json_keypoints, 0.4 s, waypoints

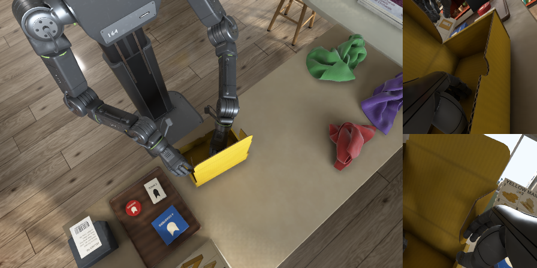R 524 -111 127, 32 29 -90, 95 -9 31, 22, tips 12 21 104, 18 54 104, 3 58 105, -11 58 102, -23 60 91. L 505 32 14, 1 -1 -100, -54 84 -2, 69, tips 13 4 105, 17 -78 106, 3 -79 105, -10 -81 102, -23 -81 89. Base. Camera 758 -172 944, -33 19 -92, 61 79 -6
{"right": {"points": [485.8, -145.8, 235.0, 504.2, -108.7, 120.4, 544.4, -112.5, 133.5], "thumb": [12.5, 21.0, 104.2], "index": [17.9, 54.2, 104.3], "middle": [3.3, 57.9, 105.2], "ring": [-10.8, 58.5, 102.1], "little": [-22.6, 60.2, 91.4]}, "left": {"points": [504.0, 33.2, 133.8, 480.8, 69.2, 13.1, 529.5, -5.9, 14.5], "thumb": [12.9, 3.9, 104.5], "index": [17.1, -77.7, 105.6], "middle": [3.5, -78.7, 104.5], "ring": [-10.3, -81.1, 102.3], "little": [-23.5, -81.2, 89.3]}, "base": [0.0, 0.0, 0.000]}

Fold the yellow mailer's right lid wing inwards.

{"right": {"points": [512.7, -104.8, 233.7, 543.6, -73.0, 120.1, 582.4, -83.4, 135.9], "thumb": [12.6, 20.6, 104.7], "index": [17.9, 55.8, 105.2], "middle": [3.3, 58.1, 105.2], "ring": [-10.8, 58.6, 102.1], "little": [-22.6, 60.0, 91.4]}, "left": {"points": [502.1, 35.2, 122.2, 483.3, 64.2, 1.5, 523.3, 2.1, 3.0], "thumb": [12.9, -6.8, 105.6], "index": [17.0, -75.5, 106.0], "middle": [3.3, -77.8, 104.8], "ring": [-10.4, -81.4, 102.2], "little": [-23.6, -81.2, 89.2]}, "base": [0.0, -0.1, 0.000]}
